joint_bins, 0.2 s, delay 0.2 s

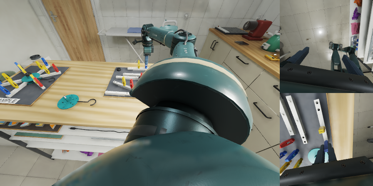R joints 77 85 -79 48 -89 87 -62, 325 -734 75, 1 -1 -100, 43 -91 1, 11. L joints 125 85 -109 136 -77 99 -129, 292 320 165, 0 0 -100, 0 -100 0, 110. Torso joints 406. Base. Head -65 45. Camera 64 -73 457, 30 -64 -70, -90 -43 0

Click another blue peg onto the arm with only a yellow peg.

128 128 128 128 128 128 128 56 128 128 128 128 128 128 128 255 128 128 128 128 128 128
